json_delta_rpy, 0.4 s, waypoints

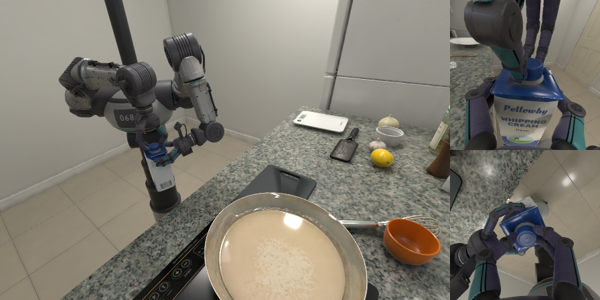R 323 105 187, -6 -1 -100, 3 -100 1, 18, tips 0 -14 95, 8 15 96, -8 17 97. L 322 102 153, 39 -91 -16, -92 -40 4, 48, tips 0 31 96, 8 -28 96, -8 -29 96. Camera 824 246 463, -85 7 -53, 12 99 -5

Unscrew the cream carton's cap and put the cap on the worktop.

{"right": {"position": {"x": -0.7, "y": 0.2, "z": 0.7}, "rotation": {"roll": 0.8, "pitch": 0.4, "yaw": 15.4}, "grip": 0.04, "thumb": {"thumb_x": 0.0, "thumb_y": 25.5, "thumb_z": -16.8}, "index": {"index_x": 0.0, "index_y": -21.7, "index_z": -10.3}, "middle": {"middle_x": 0.0, "middle_y": -25.1, "middle_z": -12.0}}, "left": {"position": {"x": 0.2, "y": -0.3, "z": -0.2}, "rotation": {"roll": 0.0, "pitch": 0.1, "yaw": 0.0}, "grip": 0.40, "thumb": {"thumb_x": 0.0, "thumb_y": -31.7, "thumb_z": -9.9}, "index": {"index_x": 0.0, "index_y": 26.4, "index_z": -7.0}, "middle": {"middle_x": 0.0, "middle_y": 27.4, "middle_z": -7.0}}}
